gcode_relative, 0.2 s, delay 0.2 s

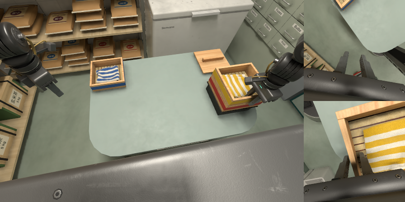R 343 -500 144, 0 0 -100, 100 -1 0, 28. L 460 281 260, 0 -1 -100, -76 -64 0, 31. Camera 115 -12 687, 48 -9 -87, -18 -98 0

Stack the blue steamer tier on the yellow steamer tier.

T1 G91 G1 X-0.1 Y-0.4 Z16.2
